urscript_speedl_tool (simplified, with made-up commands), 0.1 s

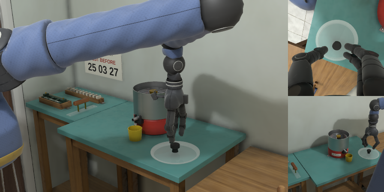R 94 599 1340, 0 100 -1, 35 1 94, 49, tips 0 -36 177, 15 35 178, -15 35 178. Camera 684, -1 32 95, 100 3 0

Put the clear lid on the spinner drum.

speedl(in_tool([0.008, -0.005, 0.058, 0.00, 0.00, 0.00]), a=5)
rq_move(184)
set_thumb([0.000, 0.056, 0.002])
set_index([0.000, -0.052, 0.000])
set_middle([0.000, -0.051, 0.001])
